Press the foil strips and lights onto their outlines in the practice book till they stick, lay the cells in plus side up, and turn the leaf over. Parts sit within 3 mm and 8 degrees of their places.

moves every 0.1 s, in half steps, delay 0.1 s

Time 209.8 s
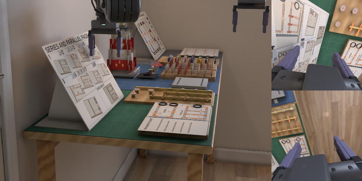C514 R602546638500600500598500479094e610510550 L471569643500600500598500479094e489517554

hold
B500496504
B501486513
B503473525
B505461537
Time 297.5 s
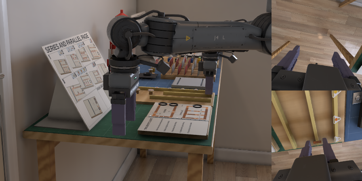C514 R572609660500600499521500598034e646528616 L493583484500600500520500598094e581531503

hold
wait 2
R500500500500500500488
hold
R500500502
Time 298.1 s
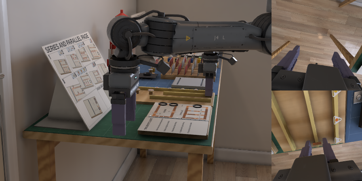C514 R572611661500600500521500598034e646528617 L493583484500600500520500598094e581531503

hold
hold
hold
R500498500
R500490500
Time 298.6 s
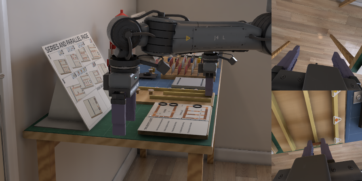C514 R572611661500600500521500598024e646528617 L493583484500600500520500598094e581531503

R498484498500498500500
R495482486500488500500
R487482469500474500500
R476486447500454500500
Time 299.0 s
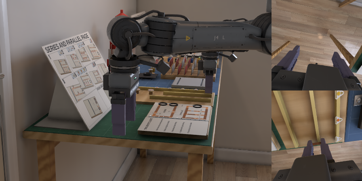C514 R571607658500600500514500599024e647528616 L493583484500600500520500598094e581531503

R467492427500436500500
R463494416500428500500
R461496414500426500500
R461498414498426500500
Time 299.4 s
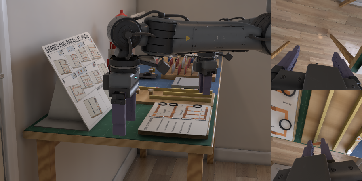C514 R564605642500600501466499594024e650528624 L493583484500600500520500598094e581531503

R461500414498426500500
R461504414498426500500
R461506416498428500500
R463508420498432500500
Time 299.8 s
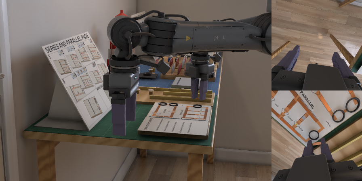C514 R556606623500600500421500561024e643530634 L493583484500600500520500598094e581531503

R469510427500438500500
R478514447500454500500
R487518469498474500500
R494518488498488500500
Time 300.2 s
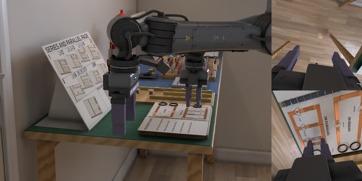C514 R550608609500600501403500524024e630531638 L493583484500600500520500598094e582531503

R498514496
R498508500
hold
hold
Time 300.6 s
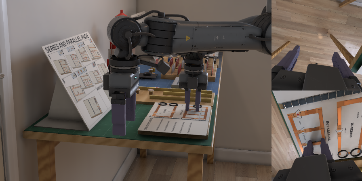C514 R549611608500600500402500521024e628532639 L493583484500600500520500598094e581531503

hold
R500500500500500500506
hold
hold
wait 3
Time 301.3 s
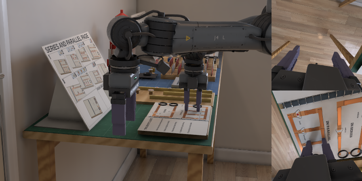C514 R549611608500600500402500521030e628532639 L493583484500600500520500598094e581531503

hold
R500498500
R508496496
R522496493498500498500
R528498493498500496500
R522500495500500496500
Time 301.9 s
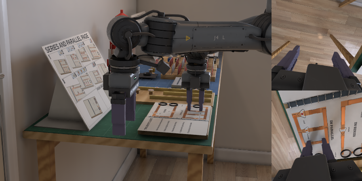C514 R552610608501600499402502521030e630531639 L493583484500600500520500598094e581531503

R514502497500500496500
R506504498
R502506498
R500506502
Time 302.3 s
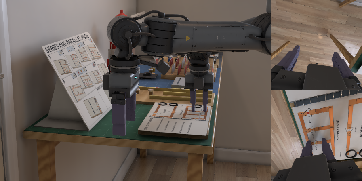C514 R555611607504600499402504521030e632531638 L493583484500600500520500598094e581531503

hold
hold
hold
R502502500
hold
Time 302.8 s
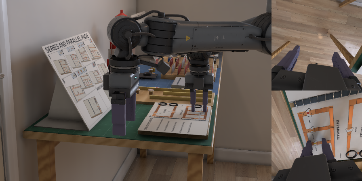C514 R555611607503600499402504521029e632531638 L493583484500600500520500598094e581531503

hold
hold
R500500500
hold
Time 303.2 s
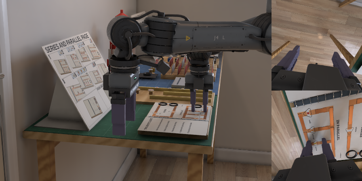C514 R555611607503600499402503521030e632531638 L493583484500600500520500598094e581531503

hold
hold
hold
R500492500500500500497
R502484504500502500500
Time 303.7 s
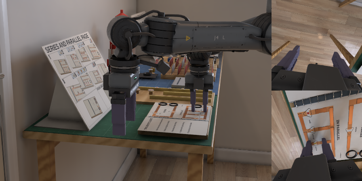C514 R555611607504600499402504521030e632531638 L493583484500600500520500598094e581531503

R505480516500510500500
R511482532500522500500
R518486559500540500500
R525490581502554502500
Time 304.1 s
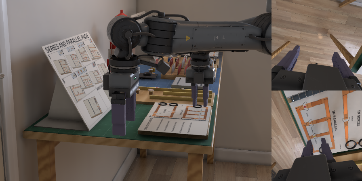C514 R557607612503600499406504533027e636531635 L493583484500600500520500598094e581531503

R528494593502560502500
R526494595500562500500
R526496591500562500500
R526498591502562502500
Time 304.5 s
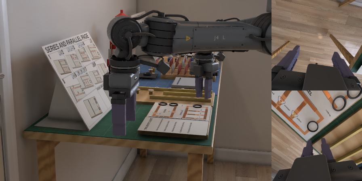C514 R563605633502600497431503572027e646529629 L493583484500600500520500598094e581531503

R526500595504562500500
R528500593504562500500
R526502593502562500500
R528504593502562500500
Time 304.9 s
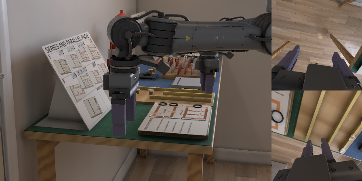C514 R569605653500600499472501596027e648528620 L493583484500600500520500598094e581531503

R525506587502558500500
R521508579502552500500
R516512557502538500500
R509514534502522498500
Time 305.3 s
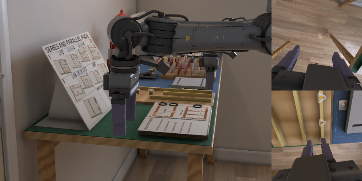C514 R575607672499600499514501599027e641530616 L493583484500600500520500598094e581531503

R503516516502510498500
R500516506
hold
R502504500
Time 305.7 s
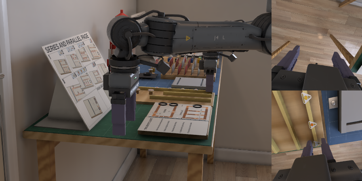C514 R575610675500600500521500598027e640530618 L493583484500600500520500598094e581531503

R500500500
hold
hold
hold
R500500500500500500489
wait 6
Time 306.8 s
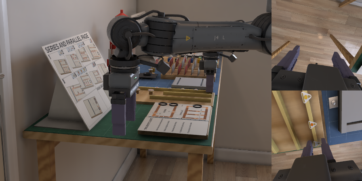C514 R575610675500600500521500598027e640530618 L493583484500600500520500598094e581531503

hold
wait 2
R500496500
R500488500
R496482494
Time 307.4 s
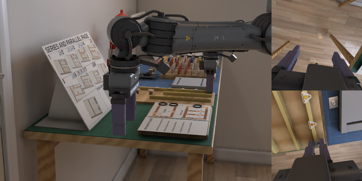C514 R575610675500600500521500598018e640530618 L493583484500600500520500598094e581531503

R489484482
R474488459
R459490434
R451492422
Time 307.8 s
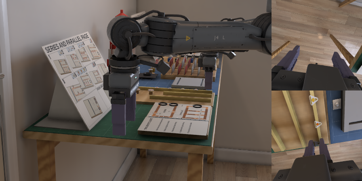C514 R572607670500600500521500598018e641530617 L493583484500600500520500598094e581531503

R451494420
R449496418
R447496418
R447498418
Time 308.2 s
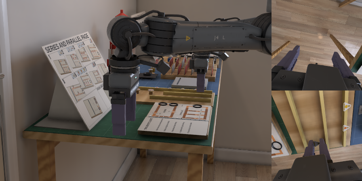C514 R561605652500600500521499598018e644530621 L493583484500600500520500598094e581531503

R449500418
R449502418
R449502418
R449504418
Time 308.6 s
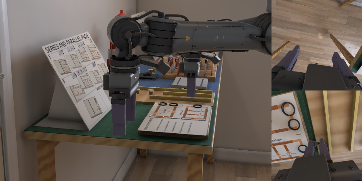C514 R550605634501600500521499598018e638531627 L493583484500600500520500598094e581531503

R449506418
R449506422
R453506426
R462510440
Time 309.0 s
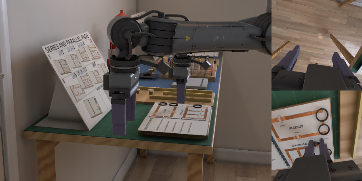C514 R539607616500600500521499598018e626532628 L493583484500600500520500598094e582531503

R476514459
R489514478
R496514492
R500512500
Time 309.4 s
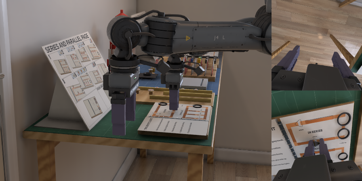C514 R533609606500600500521500598018e618533626 L493583484500600500520500598094e581531503

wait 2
R500500500
hold
R500500500500500500506
hold
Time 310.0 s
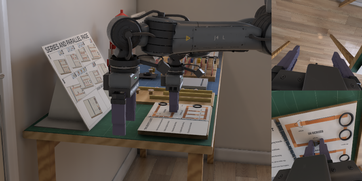C514 R533611606500600500521500598018e618532625 L493583484500600500520500598094e581531503

hold
hold
hold
R498498500
R496496494498500502500
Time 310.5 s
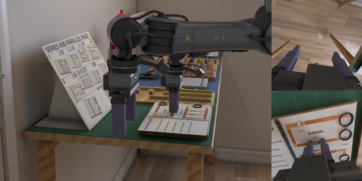C514 R533611606500600500521500598024e618532625 L493583484500600500520500598094e581531503

R495496480496500502500
R495498472496500500500
R495500476496500502500
R497502486
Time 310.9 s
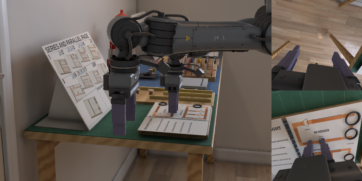C514 R532610602499600497521503598024e617532623 L493583484500600500520500598094e581531503

R500504494
R500504498
R500506500
hold
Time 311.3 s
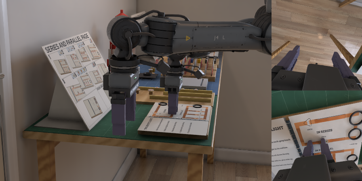C514 R531611600499600497521503598024e617532623 L493583484500600500520500598094e581531503

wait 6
R500502500
hold
hold
R500500500
hold
hold
R500492500498500500504
R502484502
